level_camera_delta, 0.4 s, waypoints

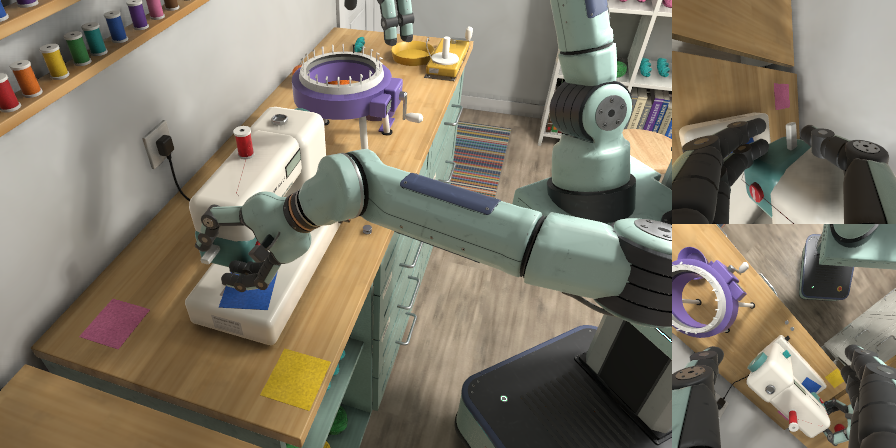R 52 345 964, 0 100 0, 42 0 -91, 152, tips 0 -92 177, 15 90 178, -15 90 178. L -208 600 622, -76 63 19, -59 -78 22, 43, tips 0 34 177, 15 -32 178, -15 -32 178. Camera 807, -3 65 76, 100 4 0

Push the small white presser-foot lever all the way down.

R500500500 L500512498500498499501t500500500i500500500m500499500
